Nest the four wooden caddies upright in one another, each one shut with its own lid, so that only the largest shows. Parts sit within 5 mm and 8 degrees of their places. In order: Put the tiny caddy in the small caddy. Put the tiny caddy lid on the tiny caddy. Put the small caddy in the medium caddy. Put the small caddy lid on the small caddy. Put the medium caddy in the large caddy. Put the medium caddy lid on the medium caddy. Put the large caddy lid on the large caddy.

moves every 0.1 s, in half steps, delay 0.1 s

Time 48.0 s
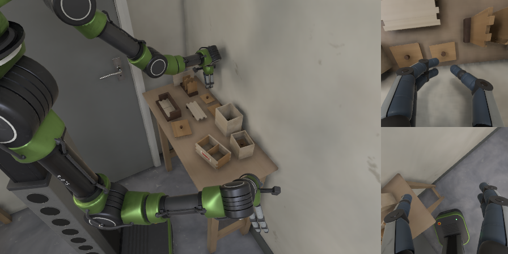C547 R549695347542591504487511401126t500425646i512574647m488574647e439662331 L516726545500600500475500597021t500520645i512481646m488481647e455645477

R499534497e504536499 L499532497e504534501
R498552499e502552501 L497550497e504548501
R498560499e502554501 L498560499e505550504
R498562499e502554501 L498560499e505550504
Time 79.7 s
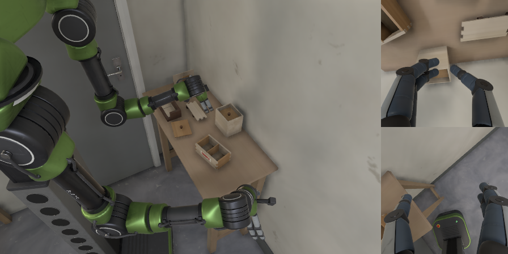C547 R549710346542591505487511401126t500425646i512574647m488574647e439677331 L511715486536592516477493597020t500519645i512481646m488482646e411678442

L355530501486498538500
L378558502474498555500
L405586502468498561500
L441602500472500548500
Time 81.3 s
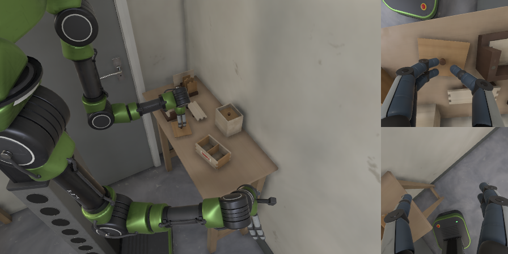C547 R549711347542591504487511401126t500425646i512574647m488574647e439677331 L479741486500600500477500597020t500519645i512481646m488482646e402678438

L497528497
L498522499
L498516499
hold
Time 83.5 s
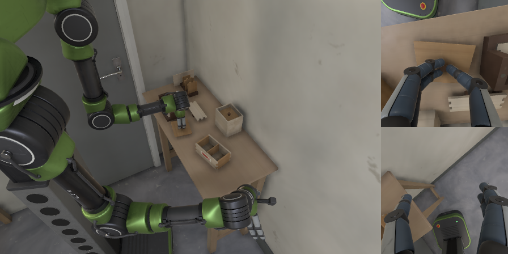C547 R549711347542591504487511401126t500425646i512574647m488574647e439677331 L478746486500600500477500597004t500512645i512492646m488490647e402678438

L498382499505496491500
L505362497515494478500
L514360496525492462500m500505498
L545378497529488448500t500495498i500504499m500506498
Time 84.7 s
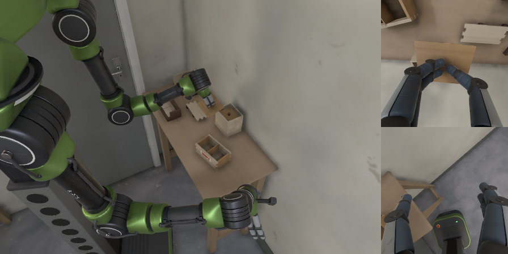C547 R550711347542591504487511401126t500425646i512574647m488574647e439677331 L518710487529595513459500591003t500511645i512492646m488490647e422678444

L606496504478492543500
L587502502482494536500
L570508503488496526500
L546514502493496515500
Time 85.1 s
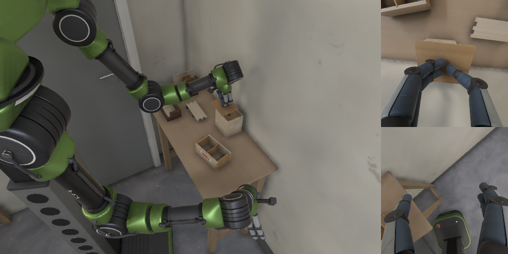C547 R550711347542591504487511401126t500425646i512574647m488574647e439677331 L535710487505600502455500589003t500511645i512492646m488490647e453668451

L527516500
L513512500499498502500
L504506499
hold
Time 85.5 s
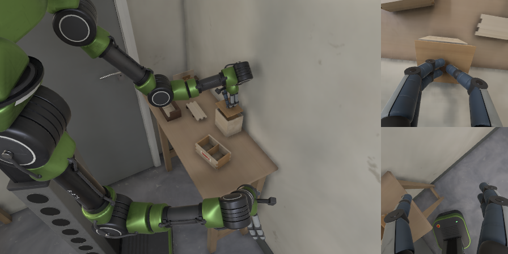C547 R549710347542591504487511401126t500425646i512574647m488574647e439677331 L540713487501600500453500588003t500511645i512492646m488490647e463662453

hold
hold
L499506497496500499500
L501514496492502500500
L501520496
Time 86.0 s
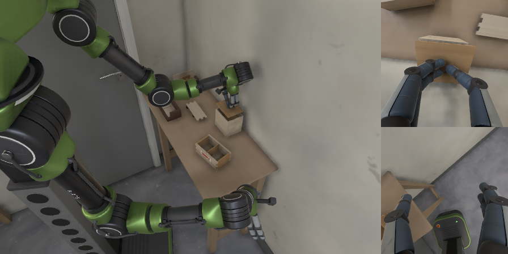C547 R549711347542591504487511401126t500425646i512574647m488574647e439677331 L540713487501600500453500588003t500511645i512492646m488490647e463662453

L501522496
L499522497498500499500
L498520499
L498516499
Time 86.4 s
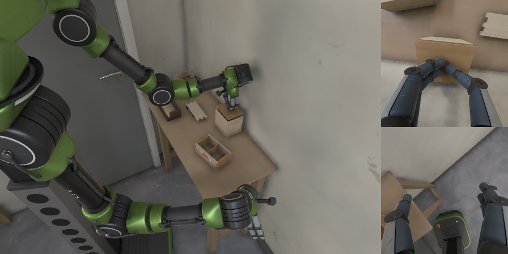C547 R549711347542591504487511401126t500425646i512574647m488574647e439677331 L540717486500600497454503589003t500511645i512492646m488490647e464662454

L498512499
L498506499
hold
hold
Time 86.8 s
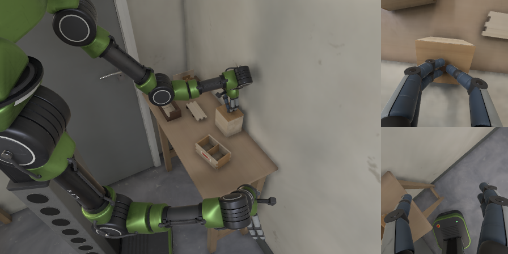C547 R549710346542591504487511401126t500425646i512574647m488574647e439677331 L540719486501600497454503589003t500511645i512492647m488490647e464661454

L499502497t500496498i500503498m500504498
L499500497t500499500i500501500m500502500
Lt500501500i500499500m500499500
L499494497t500502500i500497500m500497500
L499474497t500503500i500496500m500496500
L495452496501500498500t500504500i500495500m500495500
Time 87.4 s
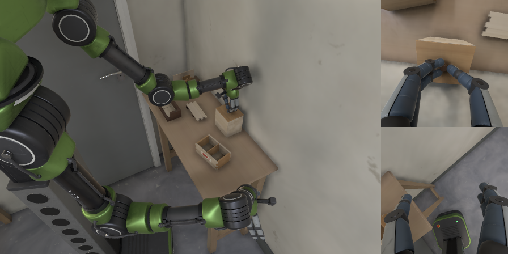C547 R549711347542591504487511401126t500425646i512574647m488574647e439677331 L540719486501600497454503589007t500514645i512491647m488489647e464662454

L478436491504500493500t500512500i500486500m500488500
L455434484511500487500t500514500i500483500m500485500
L428440475511500485500i500486500
L409446469511500485500
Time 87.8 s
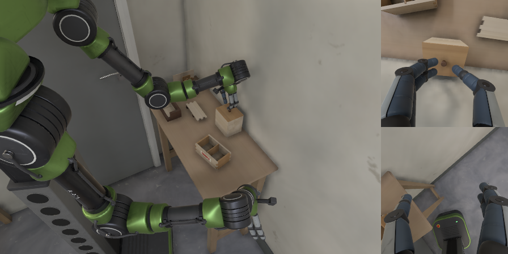C547 R550711347542591504487511401126t500425646i512574647m488574647e439677331 L538711485504600499454503589027t500523645i512480647m488479647e459664452

L405456468512500476500
L411466470513500464500
L424474474516500457500
L438478478516500457500
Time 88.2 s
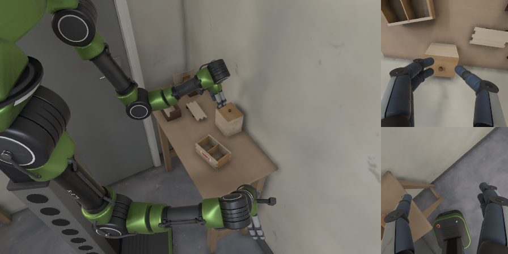C547 R549711346542591505487511401126t500425646i512574647m488574647e439677331 L524703480518598506454503589040t500529645i512472647m488472647e441673447

L451482483513498466500
L462486486507498477500
L478492491504500489500
L489496496
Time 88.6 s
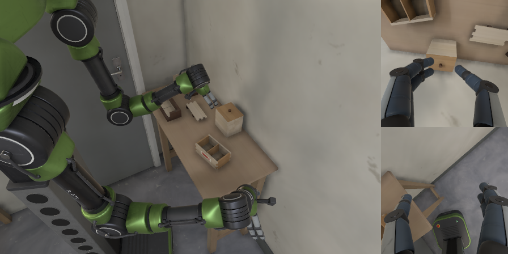C547 R549710346542591505487511401126t500425646i512574647m488574647e439677331 L515700477539591513455506589040t500529645i512472647m488472647e422678443

hold
hold
hold
hold
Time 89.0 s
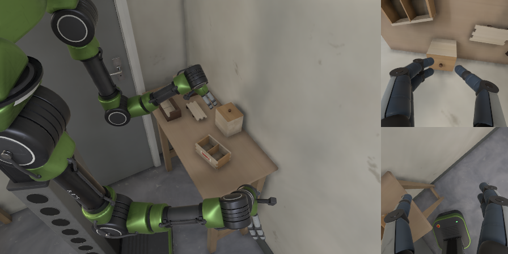C547 R550711347542591504487511401126t500425646i512574647m488574647e439677331 L514699477540591513455506589040t500529645i512472647m488472647e420678443

hold
hold
L498498499
hold
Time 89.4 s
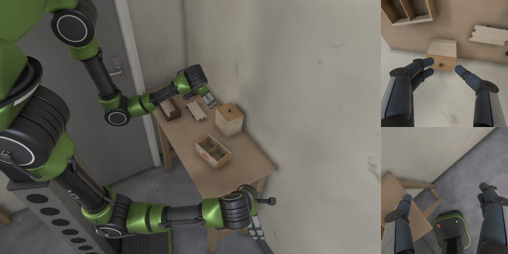C547 R549711346542591504487511401126t500425646i512574647m488574647e439677331 L514699477540591513455506589040t500529645i512472647m488472647e420678443

hold
hold
hold
hold
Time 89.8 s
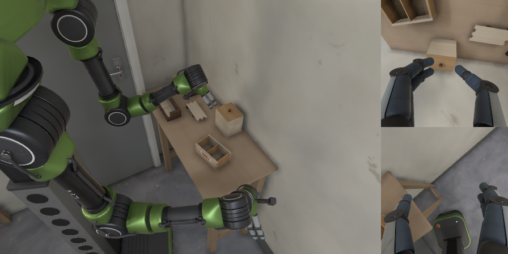C547 R549711346542591504487511401126t500425646i512574647m488574647e439677331 L514699477540591513455506589040t500529645i512472647m488472647e420678443

done
